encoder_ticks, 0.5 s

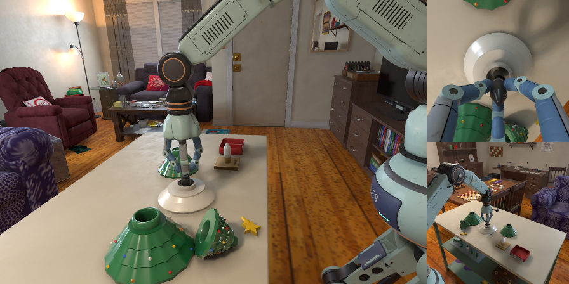R joints -5 38 82 -1 51 -161, 560 53 887, 0 -1 -100, -98 22 0, 18, tips 0 -16 146, 16 9 146, -13 8 146. Torso joints 257. Base. Camera 385 638 1176, 15 -93 -34, -99 -15 -3
1987,2485,2980,2032,2629,215,18,0,-16,146,16,9,146,-13,8,146,257,0,0,2048

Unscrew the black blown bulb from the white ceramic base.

1989,2485,2979,2035,2632,476,30,0,-23,147,22,12,147,-20,11,147,257,0,0,2048
